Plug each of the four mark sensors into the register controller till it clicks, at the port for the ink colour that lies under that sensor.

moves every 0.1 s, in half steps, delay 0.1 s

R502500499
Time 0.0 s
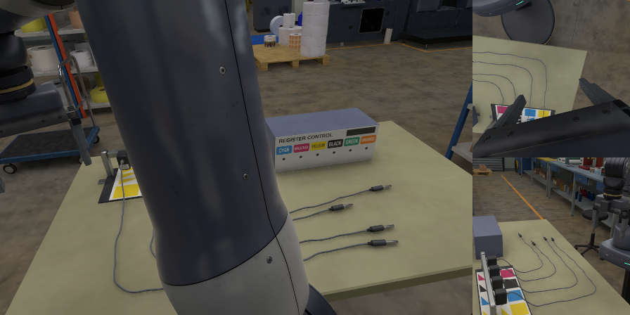C531 R419569349501600501417501445110e483487299

B499497495
R503498501 B495488484
B490476468
B485465454
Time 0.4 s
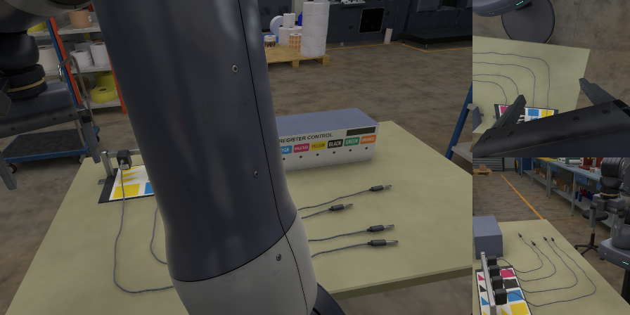C531 R424570353501600501415501447110e486487300

B481458442
B479453435
B478451433
R499500498 B478452433
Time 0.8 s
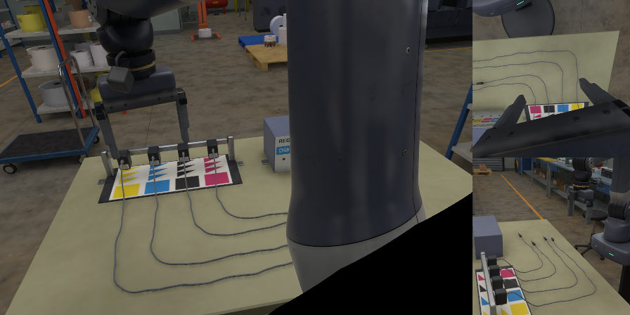C531 R461569369501600500407501464110e509487306

B479456438
B483463448
B488471460
B493482475
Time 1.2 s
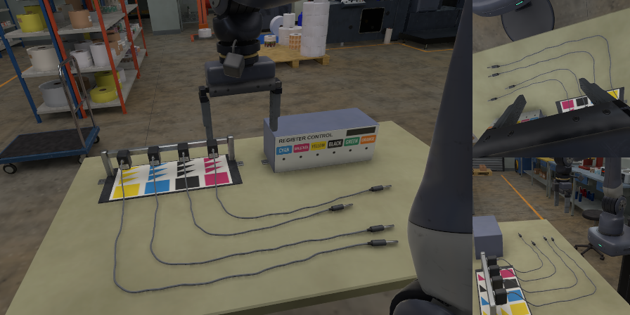C531 R499569378501600500402501481110e537487308

hold
hold
hold
hold
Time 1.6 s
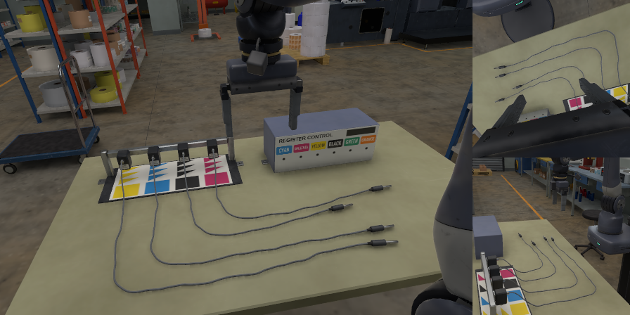C531 R504570379501600500401501484110e543487307

hold
R519508507502508499460
R538518519503518498460
R555526529505528497460
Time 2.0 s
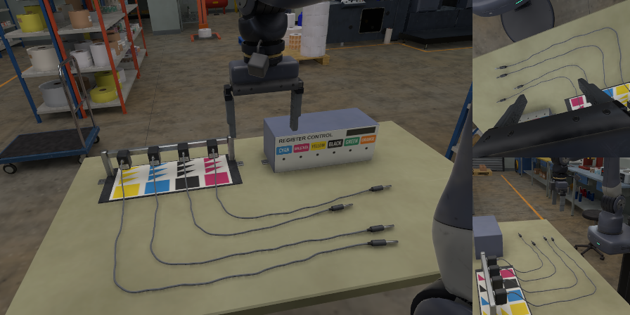C531 R507571381502600501401502488101e543487308

R569530535507532496460
R578536539507534496460
R579540541507536496460
R579542541509536495462
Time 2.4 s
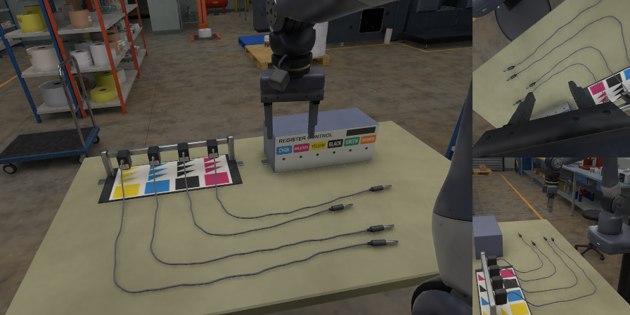C531 R522578389505600505401504513065e545487311

R579542541509534495500
R579542541507534496500
R578542539507534496500
R578544539507534493500
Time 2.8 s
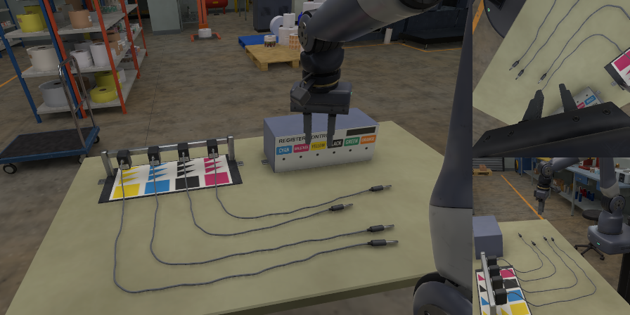C531 R539588398510599508408506539032e547489318

R578546539507534493500
R578548539509534495500
R575548538509534495500
R575550538507534496500
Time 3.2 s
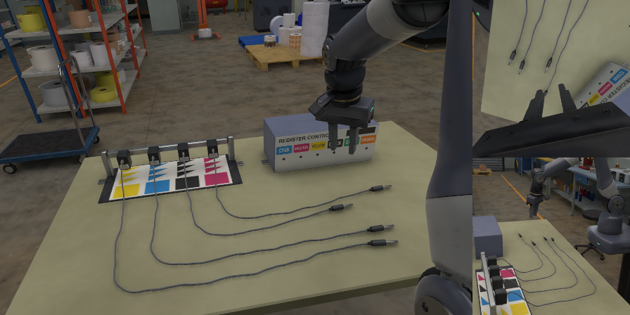C531 R556598406516598510421507561032e550493328

R574552537507534496500
R572554533509534495500
R569556533509534495500
R568560534507534493500
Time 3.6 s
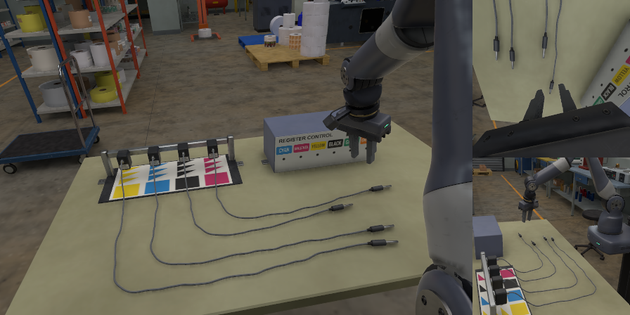C531 R572611415522597510440505580032e555500340

R564562531506534494500
R555560525507534496500
R545556520509534495500
R532544513507530496500
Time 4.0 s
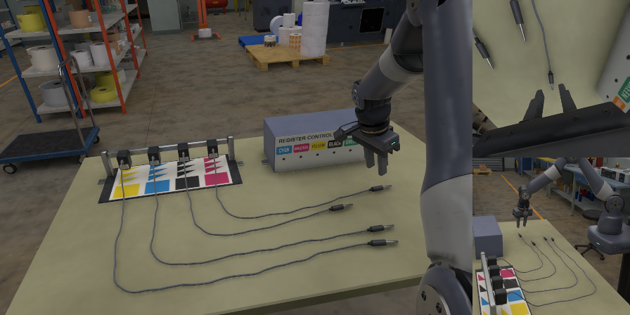C531 R585624421528596508464503593032e561510352

R521530508505524497500
R509514504503514498500
R502504499
hold
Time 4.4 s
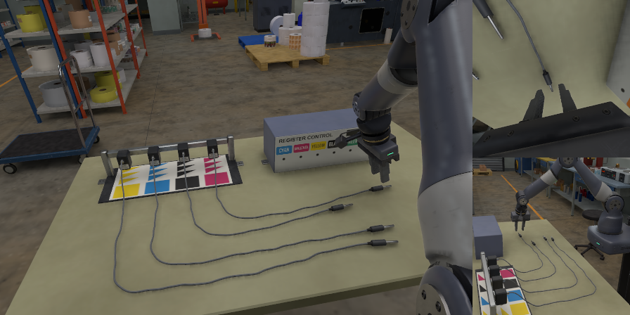C531 R589630423530595507478500598032e563516358

hold
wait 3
R500496496
hold
hold
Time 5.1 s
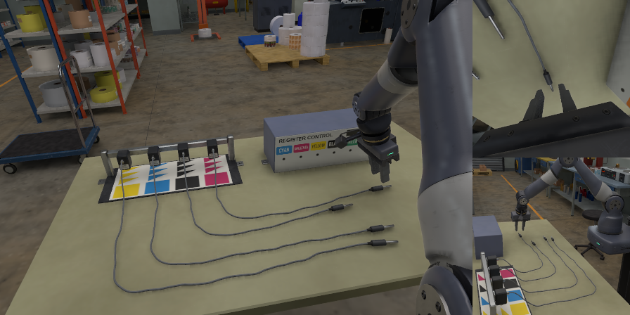C531 R589630423531595507478500598032e563516358

hold
R491524494
R485546491502500499500
R489548493
R497534495
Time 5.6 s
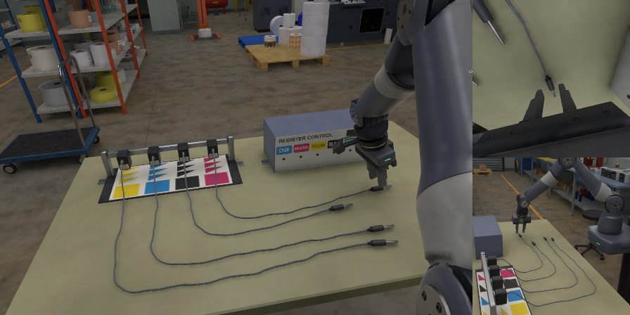C531 R587635422531595507478500598032e562518359

R501516497
hold
hold
hold
R499498498500500500468
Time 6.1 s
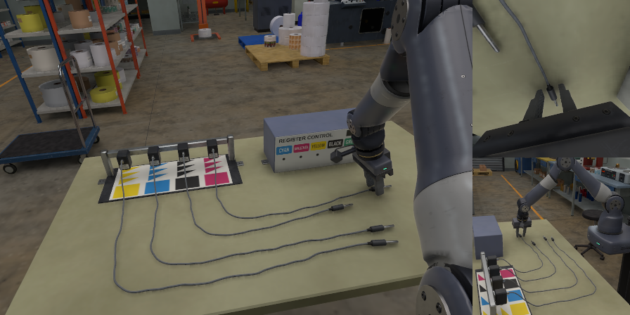C531 R587640421531595507478500598032e562520361

hold
hold
R501500497
hold
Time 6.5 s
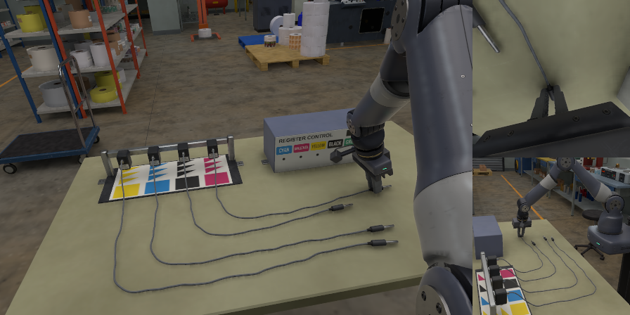C531 R587640421531595507478500598013e562520361

hold
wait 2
R499484498500492500500
R496468500500482500500
R489458502500472500500
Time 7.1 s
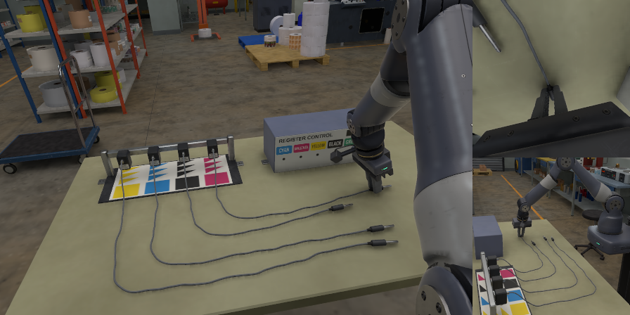C531 R587639421531595508475500597012e562519360

R482454504500466500500
R471456506500462500500
R464462506500460500500
R458472504500462500500
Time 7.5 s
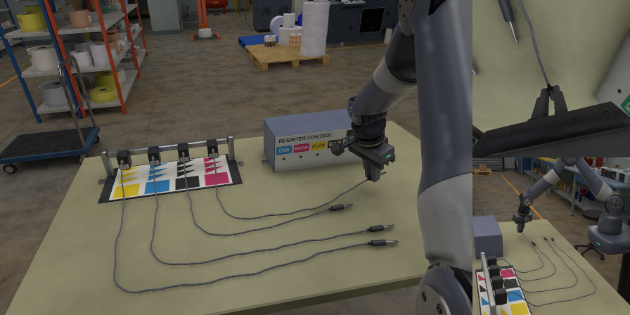C531 R583630423528595515452500588012e560512355

R456476508500462500500
R451482509500462500500
R450486510501462502500
R448492511501462502500
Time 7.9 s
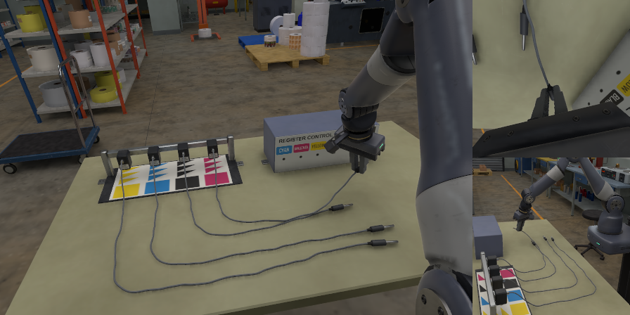C531 R573624424523595523429500570012e556508351

R450494510500462500500
R447498509500460500500
R447500509500460500500
R451504511501462502500
